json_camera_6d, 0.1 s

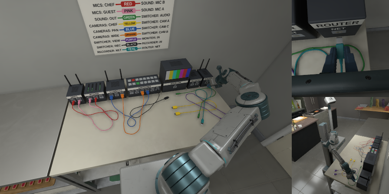R 504 -91 1010, -8 21 98, 98 -15 11, 14. Base. Camera 737, 0 -67 -74
{"arm": {"position": [0.504, -0.091, 1.010], "rotation": [-0.170, -0.967, 0.191, 0.982, -0.151, 0.113], "gripper": 0.014}, "base": [0.000, 0.000, 0.000]}

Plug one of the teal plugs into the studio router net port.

{"arm": {"position": [0.505, -0.095, 1.012], "rotation": [-0.170, -0.968, 0.183, 0.982, -0.152, 0.112], "gripper": 0.000}, "base": [0.000, 0.000, 0.000]}
